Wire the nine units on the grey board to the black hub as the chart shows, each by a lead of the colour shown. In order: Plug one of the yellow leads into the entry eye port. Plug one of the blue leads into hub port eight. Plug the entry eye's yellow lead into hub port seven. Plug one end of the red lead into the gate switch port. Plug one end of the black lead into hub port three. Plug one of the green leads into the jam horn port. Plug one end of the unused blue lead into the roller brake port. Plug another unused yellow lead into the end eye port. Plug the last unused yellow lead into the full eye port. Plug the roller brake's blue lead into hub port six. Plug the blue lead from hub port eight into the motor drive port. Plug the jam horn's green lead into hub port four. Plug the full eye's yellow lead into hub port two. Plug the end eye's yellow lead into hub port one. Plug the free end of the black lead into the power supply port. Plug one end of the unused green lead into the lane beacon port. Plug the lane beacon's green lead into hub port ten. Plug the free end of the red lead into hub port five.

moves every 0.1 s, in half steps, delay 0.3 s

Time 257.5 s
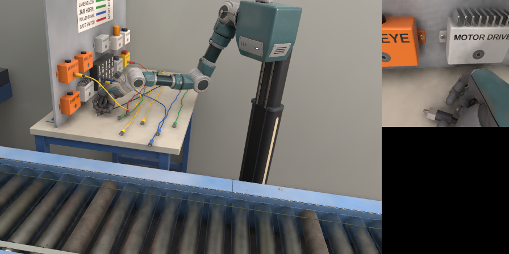C525 R413656595472583452413500550014t517527607i517567608m506543574r490540566l478539559e523624645

Ri500499500m500500501
Rt500501500
hold
R503496500r500500501
R503482500
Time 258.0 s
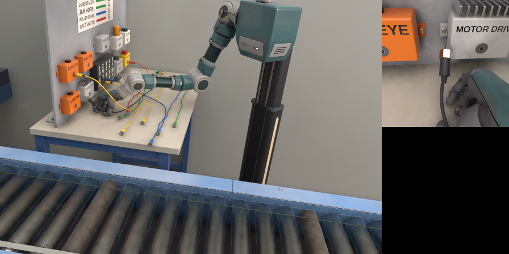C525 R413657595472583452413500550013t517527606i517567608m506543574r490540566l478539559e523624645

R505468506
R513462520
R520464530
R521464531
R516472522
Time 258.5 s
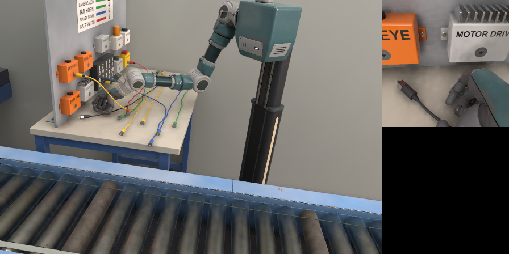C525 R414654596472583452413500550012t517528607i517566608m506543574r490540567l478539559e524624647

R510486510
hold
hold
hold
hold
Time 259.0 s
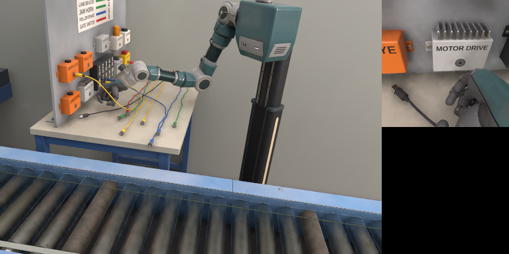C525 R417647602472583452413500550012t517528607i517566608m506543574r490540567l478539559e526625651

hold
hold
hold
hold
hold
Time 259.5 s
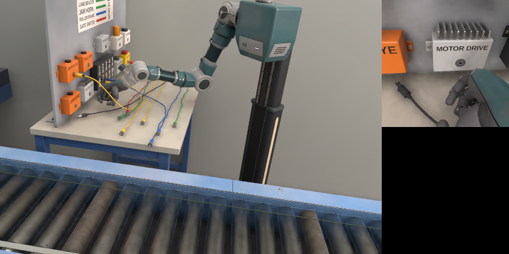C525 R417647601472583452413500550012t517528607i517566608m506543574r490540567l478539559e526625651

hold
hold
hold
hold
hold
